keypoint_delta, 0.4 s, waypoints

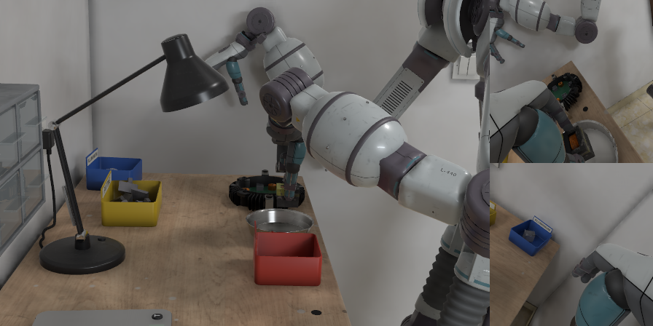R -65 360 1996, 0 100 0, -100 0 -1, 119, tips 21 -14 152, 30 130 154, 6 130 155. L 106 444 1431, -1 100 1, 1 1 -100, 21, tips 21 -28 153, 23 -85 155, 9 -55 79. Base. Camera 567, 1 27 96, 100 -3 0

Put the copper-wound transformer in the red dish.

R500500500500499500500499500 L470505343500499515501499483t502481496i503519495m500500500 B500500500
